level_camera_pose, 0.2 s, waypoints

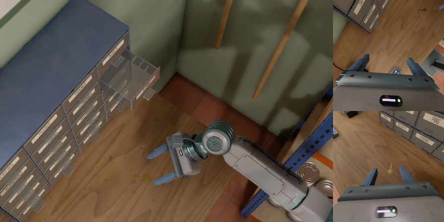R 22 1159 356, -73 66 -19, -27 -2 96, 64. L -217 1016 98, -1 96 28, 100 4 -9, 110. Camera 1238, 4 91 41, 100 -4 0
R506790339427566481473498596064 L446754275499596528600504491110

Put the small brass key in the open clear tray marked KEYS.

R505790339427565481474500597064
